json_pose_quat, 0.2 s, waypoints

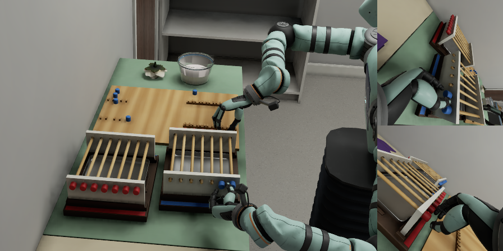R 503 135 90, 17 23 -96, 94 26 23, 14, tips 13 26 105, 20 53 105, 6 53 105. L 459 399 86, 22 -98 1, -73 -15 67, 11, tips 13 -22 105, 13 -56 106, 6 -36 60. Base. Camera 337 1357 890, 18 -82 -54, -97 -25 4
{"right": {"position": [0.503, 0.135, 0.090], "rotation": [0.000, -0.589, -0.795, -0.147], "gripper": 0.014, "thumb": [0.013, 0.026, 0.105], "index": [0.020, 0.053, 0.105], "middle": [0.006, 0.053, 0.105]}, "left": {"position": [0.459, 0.399, 0.086], "rotation": [0.615, 0.669, -0.213, 0.359], "gripper": 0.011, "thumb": [0.013, -0.022, 0.105], "index": [0.013, -0.056, 0.106], "middle": [0.006, -0.036, 0.060]}, "base": [0.000, 0.000, 0.000]}

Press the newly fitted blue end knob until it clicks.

{"right": {"position": [0.503, 0.136, 0.090]}, "left": {"position": [0.455, 0.414, 0.086], "rotation": [0.600, 0.675, -0.236, 0.359], "middle": [0.005, -0.037, 0.062]}}
